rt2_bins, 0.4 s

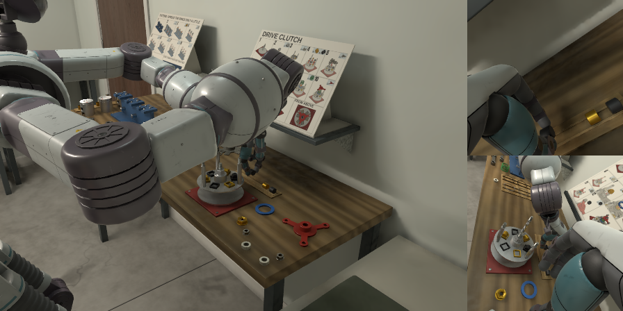R 559 -453 277, 0 0 -100, 49 87 0, 54, tips 22 21 153, 34 95 155, 9 95 154. L 750 -206 52, 5 2 -100, -100 -3 -5, 4, tips 21 -40 153, 24 -74 155, 9 -54 85. Base. Camera -63 -1185 702, 54 73 -42, 80 -60 0

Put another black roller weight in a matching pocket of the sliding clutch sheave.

0 128 128 128 128 128 128 138 128 128 128 128 128 128 128 128 128 106 124 163 128 135 73 255 128 128 128 128 128 128 128 128 126 128 128 128
